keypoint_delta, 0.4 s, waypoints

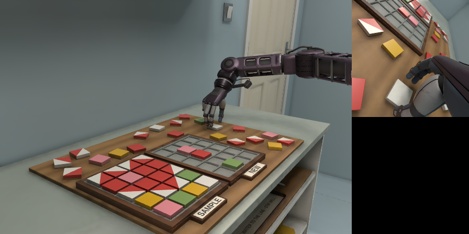R 148 322 1097, 0 100 0, -65 0 -76, 50, tips 12 8 105, 20 71 105, 5 71 106, -8 34 56, -18 33 50. Base. Camera 360, 1 27 96, 100 -4 0

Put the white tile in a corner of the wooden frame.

R499515499490501490511501513t500507500i500491500m500490500r500500500l500500500
